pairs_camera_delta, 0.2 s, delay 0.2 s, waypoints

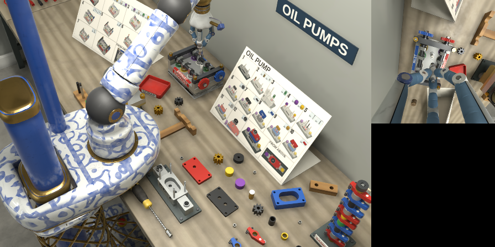R 59 -309 1649, 0 69 73, -94 25 -23, 6, tips 0 -11 147, 9 5 147, -10 5 146. Base. Camera 1236, 1 -67 -74

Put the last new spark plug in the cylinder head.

position x=-35 y=-22 z=+67 rotation rx=-0.2 ry=-21.4 rz=-22.9 grip=-6 thumb thumb_x=+1 thumb_y=+14 thumb_z=-8 index index_x=-17 index_y=-11 index_z=-11 middle middle_x=+14 middle_y=-9 middle_z=-9 | base forward=+0 left=+0 turn_left=+0.0
